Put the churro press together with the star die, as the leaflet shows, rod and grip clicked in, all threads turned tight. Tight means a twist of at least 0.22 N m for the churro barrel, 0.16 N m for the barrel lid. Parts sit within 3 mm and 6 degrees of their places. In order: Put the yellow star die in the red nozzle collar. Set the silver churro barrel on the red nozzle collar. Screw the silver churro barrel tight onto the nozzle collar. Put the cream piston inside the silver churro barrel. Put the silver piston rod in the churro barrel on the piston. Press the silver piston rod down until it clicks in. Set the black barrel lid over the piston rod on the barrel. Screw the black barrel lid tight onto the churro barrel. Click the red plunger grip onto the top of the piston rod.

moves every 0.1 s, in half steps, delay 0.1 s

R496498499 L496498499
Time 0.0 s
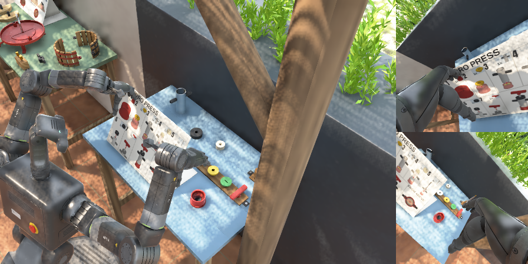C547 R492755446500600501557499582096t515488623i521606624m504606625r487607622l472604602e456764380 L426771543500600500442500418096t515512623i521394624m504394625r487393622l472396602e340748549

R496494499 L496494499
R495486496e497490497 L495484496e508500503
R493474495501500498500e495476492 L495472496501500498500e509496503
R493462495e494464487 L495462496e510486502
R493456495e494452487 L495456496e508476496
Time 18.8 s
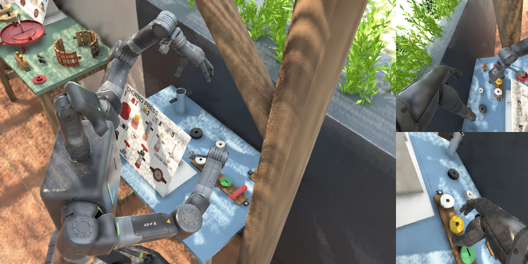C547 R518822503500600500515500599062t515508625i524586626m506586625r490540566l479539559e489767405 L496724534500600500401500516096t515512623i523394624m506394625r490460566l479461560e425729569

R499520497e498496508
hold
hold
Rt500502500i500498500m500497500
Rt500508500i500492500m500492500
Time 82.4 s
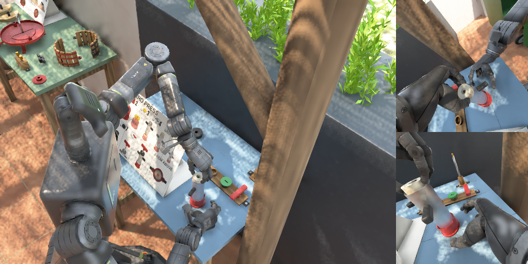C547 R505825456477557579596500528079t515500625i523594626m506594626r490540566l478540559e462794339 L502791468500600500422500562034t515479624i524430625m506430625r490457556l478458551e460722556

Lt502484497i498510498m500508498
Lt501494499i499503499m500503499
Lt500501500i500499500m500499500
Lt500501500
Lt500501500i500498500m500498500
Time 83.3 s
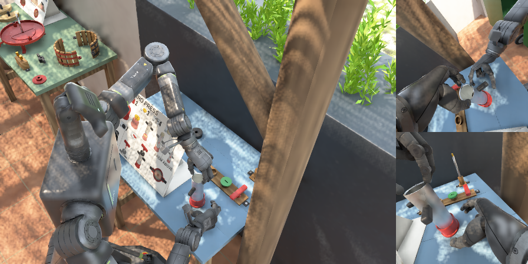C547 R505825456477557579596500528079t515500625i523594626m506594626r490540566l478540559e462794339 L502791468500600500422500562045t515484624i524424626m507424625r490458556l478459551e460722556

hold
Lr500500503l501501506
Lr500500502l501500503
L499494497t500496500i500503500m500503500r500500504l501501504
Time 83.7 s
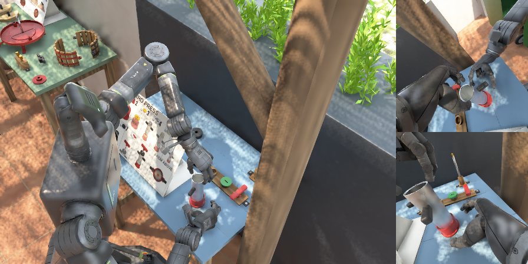C547 R505825456477557579596500528079t515500625i523594626m506594626r490540566l478540559e462794339 L502791468500600500422500562052t515487624i524420625m507420625r490460562l478460557e460722556

L503470499t500494500i500505500m500505500r500500504
L513448504i500505500m500505500
L549450518t500496500i500505500m500505500e490468497
L590468531t500496500i500505500m500505500
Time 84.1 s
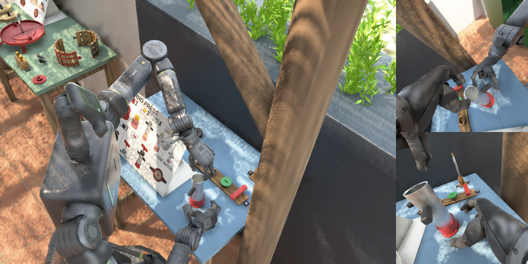C547 R505825456477557579596500528079t515500625i523594626m506594626r490540566l478540559e462794339 L504785469500600500422500562042t515481624i524425626m507425625r490460566l479461559e459719557

L617484539t500496500m500504500
L624490543t500498500i499502500m500501500
L626494544t500491498i499505499m500505499r500500498l500500499
L625492546t500498500i500502500m500502500r500499500l501500500e540504473
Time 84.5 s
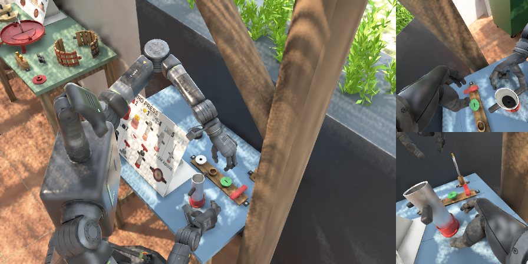C547 R505825456477557579596500528079t515500625i523594626m506594626r490540566l478540559e462794339 L527782477499600500422499562034t515478624i524429625m506429625r490460566l479461559e462717554

L622492551t500501500i500499500m500501500r500500501l500500501e541508471
L616492555m500498501r500500501l500500501e541516471
L610496563i500499500m500499500e538524472
L597498565m500499500
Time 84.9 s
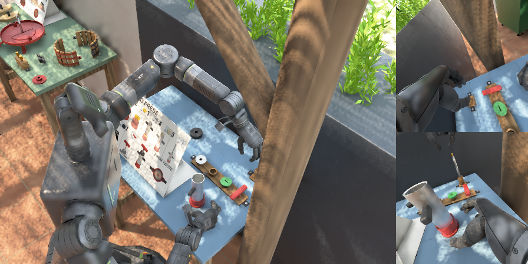C547 R506825456477557579596500528079t515500625i523594626m506594626r490540566l478540559e462794339 L551781488499600500422499563032t515477624i524430625m507430626r490460566l479461560e470719549

L572500558
L549498542
L523498520
hold
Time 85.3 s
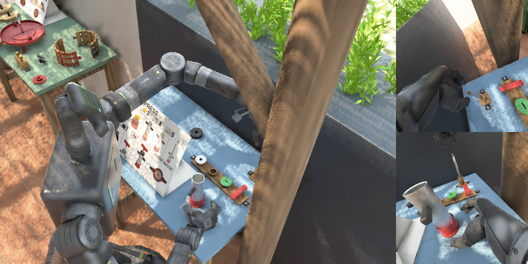C547 R506825456477557578596500528079t515500625i523594626m506594626r490540566l478540559e462794339 L565781498499600500422500562032t515477624i524430625m507430625r490460566l479461560e476724544

hold
hold
hold
L501520498
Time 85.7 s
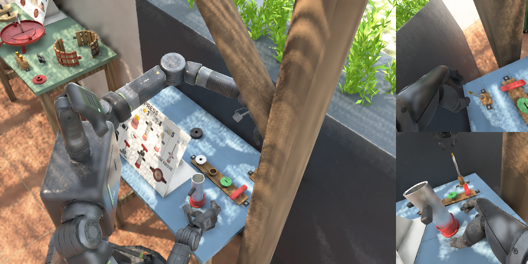C547 R505825456477557579596500528079t515500625i523594626m506594626r490540566l478540559e462794339 L565781498500600500422500562032t515477624i524430625m507430625r490460566l479461560e476724543

L501540498
L501550498
L501542498
L499538497e504512495
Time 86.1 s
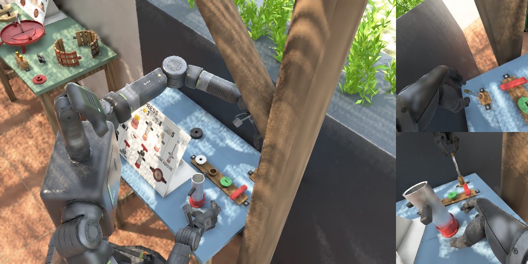C547 R506825456477557579596500528079t515500625i523594626m506594626r490540566l478540559e462794339 L566789499500600500422499562032t515477624i524430625m507430625r490460566l479461560e477727543

L496532498
L496518498
hold
hold
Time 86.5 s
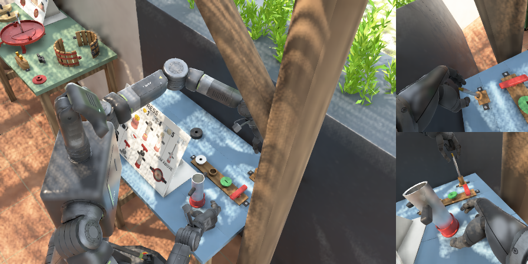C547 R505825456477557579596500528079t515500625i523594626m506594626r490540566l478540559e462794339 L566795498500600500422500562032t515477624i524430625m507430625r490460566l479461560e478730542

Lt500498500i500502500m500503500
Lt500496500i500505500m500505500
Lt500496500m500505500
Lt500496500i500505500m500505500
Lt500497500i500505500m500505500
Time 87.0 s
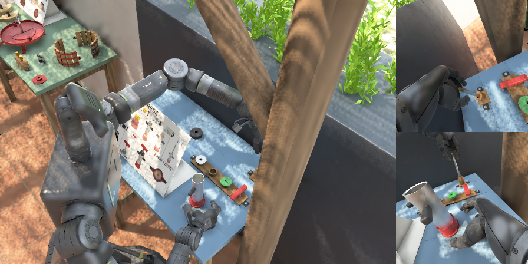C547 R505825456477557579596500528079t515500625i523594626m506594626r490540566l478540559e462794339 L566795498500600500422500562024t515473624i524434625m507434625r490460566l479461560e478730542

Lt500497500i500505500m500505500
Lt500496500i500505500m500505500
Li500505500m500505500
Lt499496500i500505500m500505500
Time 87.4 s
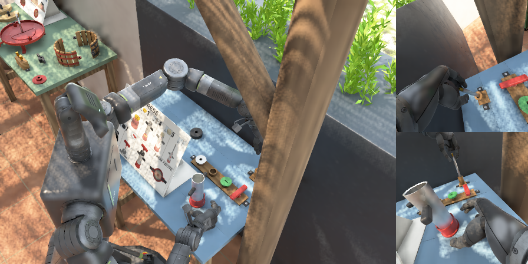C547 R505825456477557579596500528079t515500625i523594626m506594626r490540566l478540559e462794339 L566795498500600500422500562014t516469624i524441625m507441625r490460566l479461560e478730542

Lt499496500i500505500m500506500
Lt500496500i500506500m500506500
Lt500499500m500503500
Lt501495499i499502499m500501499r500500499l500500499
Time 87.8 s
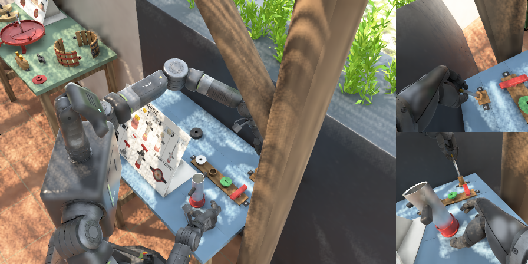C547 R505825456477557579596500528079t515500625i523594626m506594626r490540566l478540559e462794339 L566795498500600500422500562006t515467625i524446626m507446626r490460566l479461560e478730542

Lt501490497i499502498m499503497r500500497l500500497
Lt501489496i499502498l501500497
Lt501493497r500500497
Lt501493498i499506498m500504499r500500497l501499497
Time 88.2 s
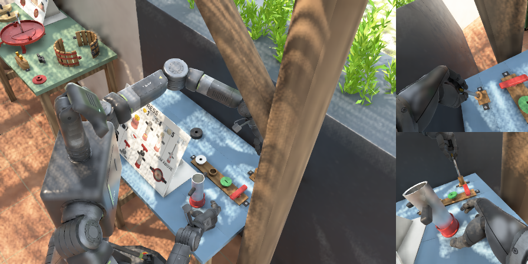C547 R505825456477557579596500528079t515500625i523594626m506594626r490540566l478540559e462794339 L566795498500600500422500562004t515464624i524445625m506447625r490460563l479461557e478730542

hold
Lr500500497l500500498
Lt500492498r500500497l500500498
L498482499
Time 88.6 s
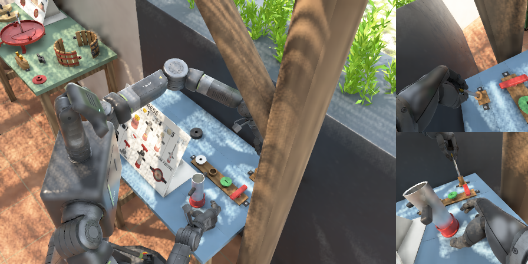C547 R505825456477557579596500528079t515500625i523594626m506594626r490540566l478540559e462794339 L566795498500600500422500562004t515465624i524446625m506447625r490460560l479460554e478730542

L498456499
L499432497r500499498l500499499
L497418496
L486418493t501491497l500499499e488462505
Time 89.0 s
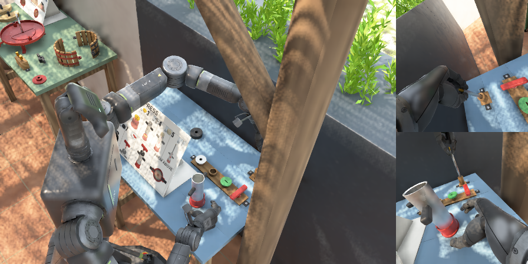C547 R506825456477557579596500528079t515500625i523594626m506594626r490540566l478540559e462794339 L566786499500600500422500562003t515465624i524446625m506447625r490459558l479460553e477727543

L469422485t501490497i498506498m500504498r499499499l500499499e478458514
L444428473t501489497m500505498l500499499e466458524
L417436461r500499499e453458533
L396440453r500498499e444460537
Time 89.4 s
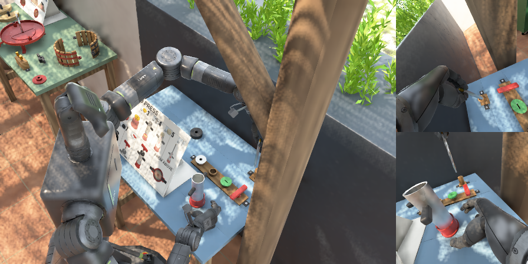C547 R506825456477557579596500528079t515500625i523594626m506594626r490540566l478540559e462794339 L559772495500600500422500562003t515465624i524446625m507447626r490458557l478458551e473719546

L387442449500500500500m499505497e443464534
L388442447e448470528
L388444447e451472523
L388448447e455474518
